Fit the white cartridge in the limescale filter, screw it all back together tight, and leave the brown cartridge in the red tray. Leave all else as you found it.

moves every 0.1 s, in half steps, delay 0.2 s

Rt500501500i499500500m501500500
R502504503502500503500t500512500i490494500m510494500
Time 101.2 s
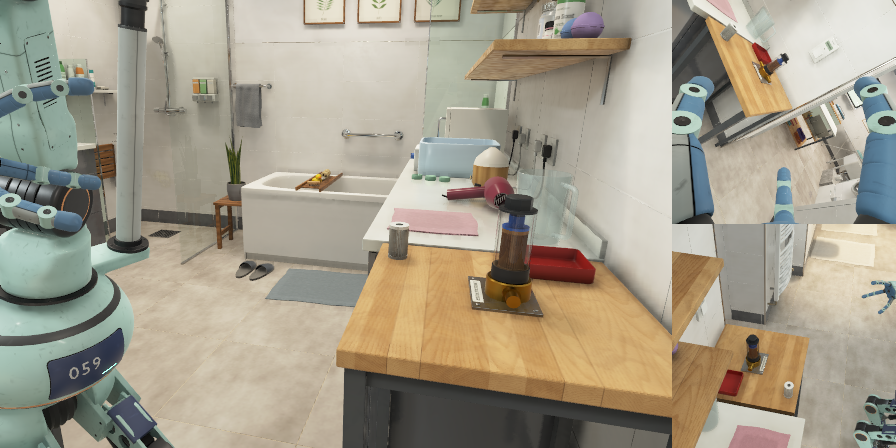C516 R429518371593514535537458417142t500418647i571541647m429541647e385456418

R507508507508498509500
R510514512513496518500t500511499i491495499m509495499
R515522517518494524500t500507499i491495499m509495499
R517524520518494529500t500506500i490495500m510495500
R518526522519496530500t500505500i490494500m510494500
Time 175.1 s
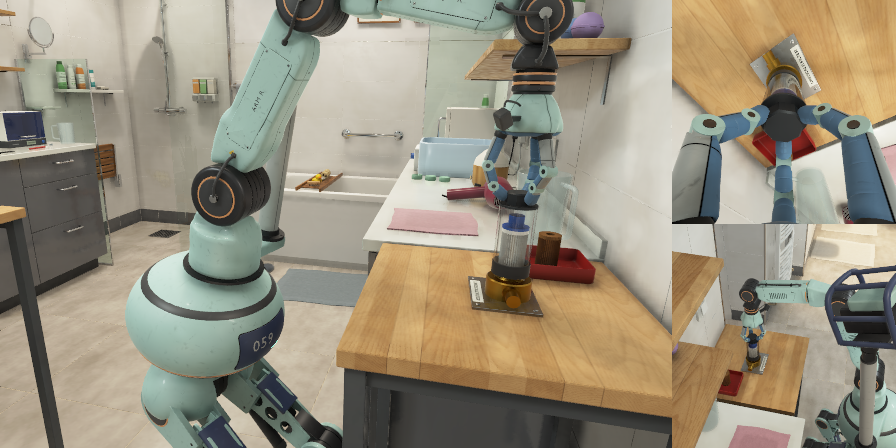C516 R573535422500600499484501599032t500475646i521512646m479511646e489462450

R497506502501604502500
R497506502501604502500
R497506502500604500500
R497506502500602500500
R497506502501602502500
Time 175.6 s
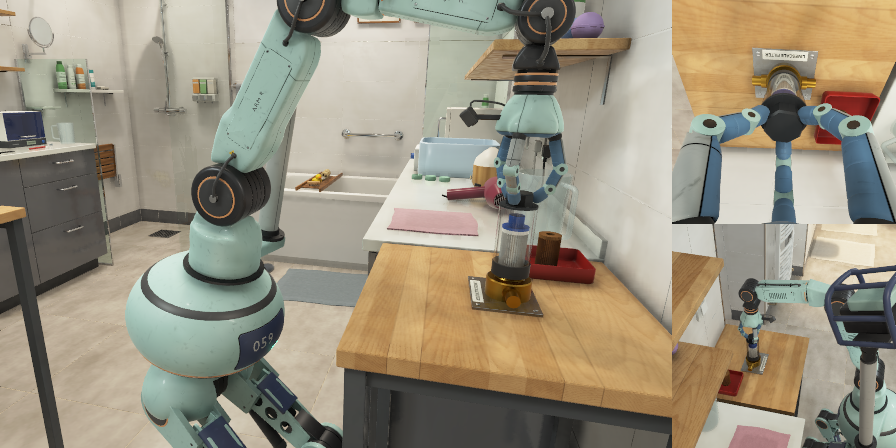C516 R573535422500600499572500569032t500475646i520513646m479511646e490462450

R497506502501604502500i473482482m529486482
R497506502500604500500
R498506504500604500500
R498506504501604502500
R499506503501602502500
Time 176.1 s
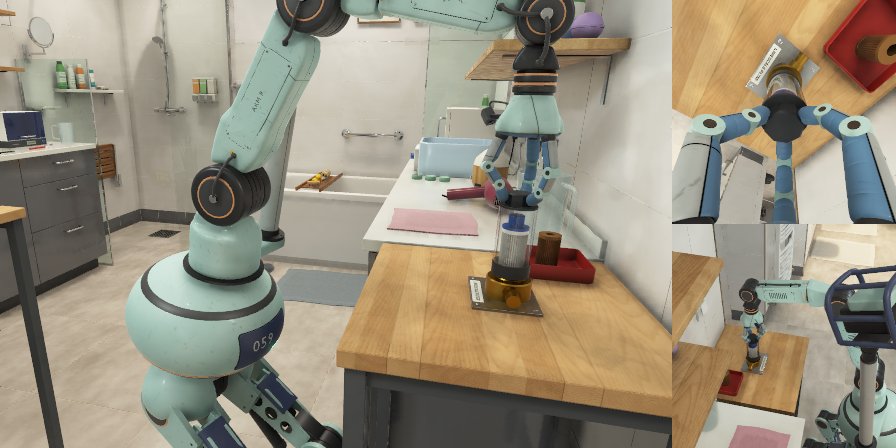C516 R572535422500600500598500479032t500476646i521513646m479512646e489462450

R499506503501604502500
R499506503501602502500
R499506503500604500500
R499506503500604500500
R499506503501604502500
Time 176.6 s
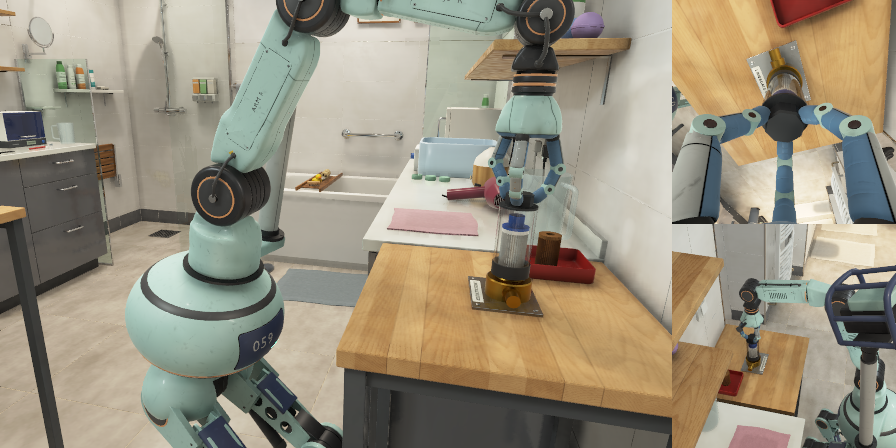C516 R572535422500600500538500408032t500476646i521513646m480513646e489463450

R501506502501604502500m527484484
R501506502501606502500
R499506503501604502500
R498506501501604502500
R500506500500602500500
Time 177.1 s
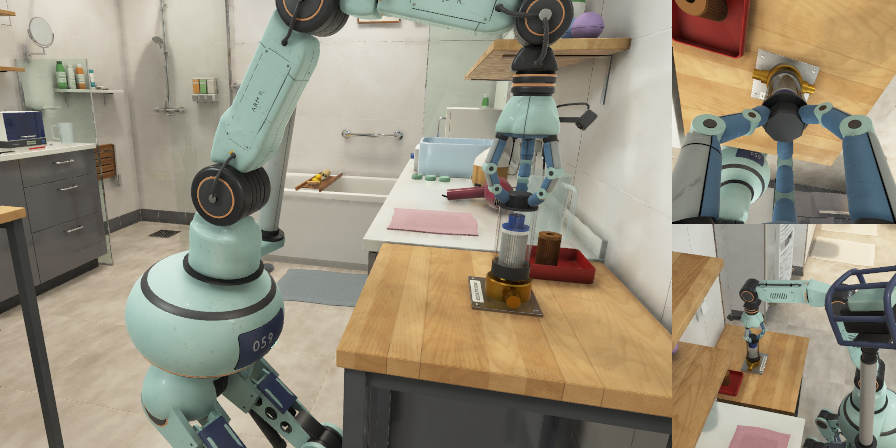C516 R572535422500600500445500417032t500476646i522513646m480513645e489462450

R500506500500604500500i470484483m526484484
R498506501501596502500
R498506501501560502500
R498504501501522502500
hold
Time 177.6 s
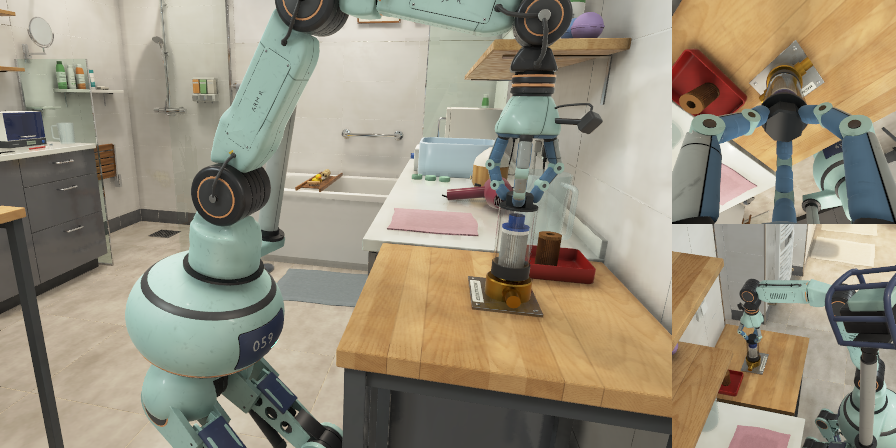C516 R572535422501600500400501496032t500475646i522512646m480512645e489462450

hold
R498502501t500512495i484491493m514492493
R498500501500496500500t500499500i499500500m501500500
R499500498500492500500t500498500i502501500m498501500
R501498497501482502500t500496500i503502500m497502500
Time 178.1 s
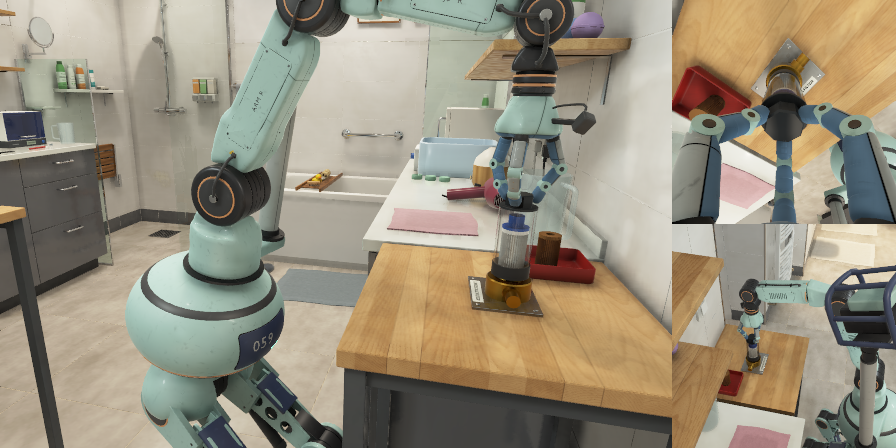C516 R572535422500600500400500506033t500475646i522513646m480512646e489462450

R502498499501448502500t500495500i505503500m495504500
R502500499500412500500t500495500i505503500m494504500
R500500500502396499500t500497500m496503500
R500500500502394499500
R500500500500394500500
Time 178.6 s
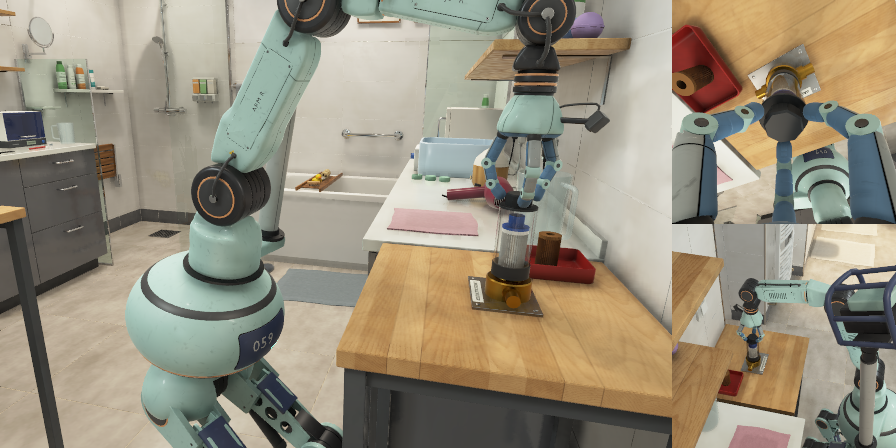C516 R572535422500600500410500457047t500468646i527516646m473516646e490463450

R500500500500392500500
R500500500500392500500
R500500500500394500500
R500500500500392500500
R500500500500392500500
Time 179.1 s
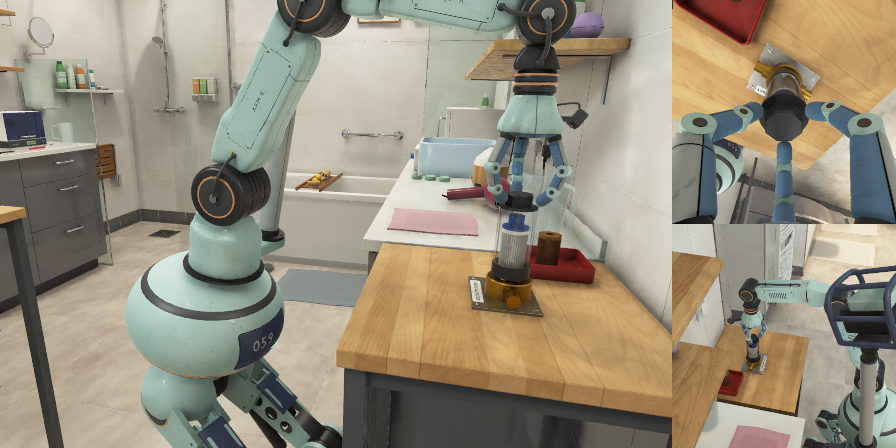C516 R572535422500600500488500401049t500467646i528517646m472517646e490463450

R500500500500392500500
R500500500500394500500
R500500500500394500500
R500500500500394500500
R500500500500392500500
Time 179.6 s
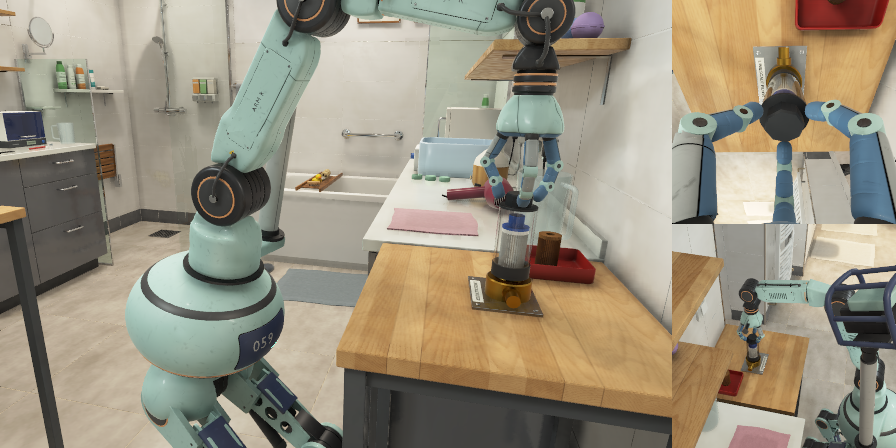C516 R572535422500600499578500438049t500467646i528517646m472517646e490463450

R500500500501392502500
R500500500501392502500
R500500500500392500500
R500500500500396500500
R500500500500394500500
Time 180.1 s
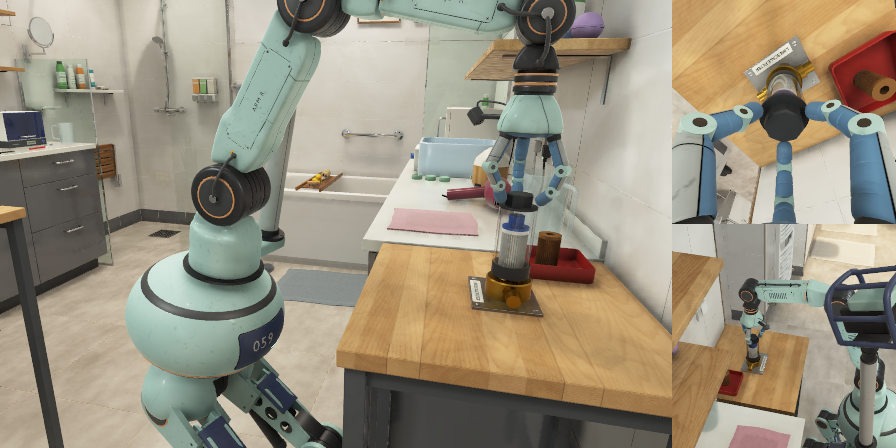C516 R572535422500600500594500534049t500467646i528517646m472517646e490463450

R500502500500392500500
R500500500500392500500
R500500500500394500500
R500500500500394500500
R500500500500394500500
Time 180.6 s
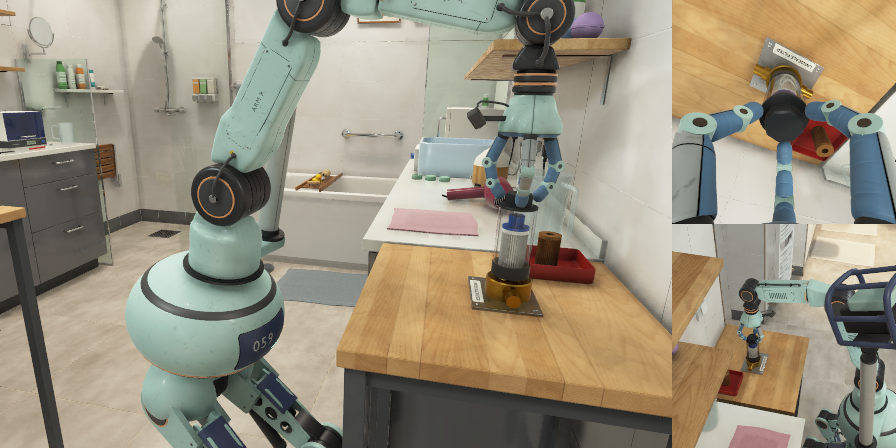C516 R572535422500600500521500598049t500467646i528517646m472517646e490462450

R500500500500394500500
R500500500500392500500
R500500500500400500500
R500500500500436500500
hold
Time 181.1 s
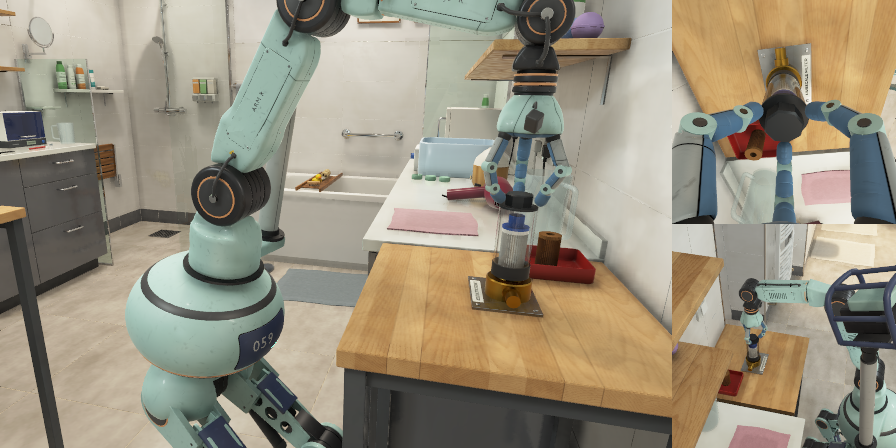C516 R572535422500600500428500570049t500467646i528517646m472517646e490463450

hold
hold
Rt500504500i496498500m503498500
R500500500500504500500
Rt500504500i496498500
R500500500500504500500t500504500i496498500m503498500
